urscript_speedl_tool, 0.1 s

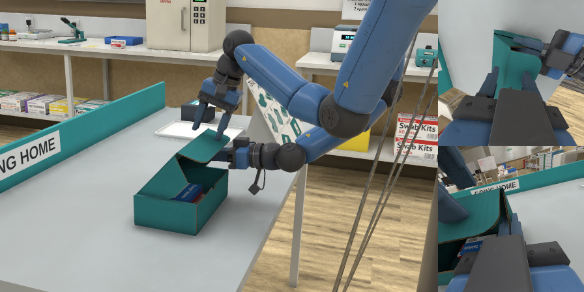R -21 427 1241, -94 9 33, 33 3 94, 7. L -19 345 1186, -31 95 10, 90 32 -29, 52. Base. Camera 546, 1 31 95, 100 -2 0

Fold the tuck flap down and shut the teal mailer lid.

speedl(in_tool([0.000, 0.000, 0.000, 0.00, 0.00, 0.00]), a=5) # right
rq_move(207) # right
speedl(in_tool([0.000, 0.000, 0.000, 0.00, 0.00, 0.00]), a=5) # left
rq_move(115) # left
set_base([0.000, 0.000, 0.00])
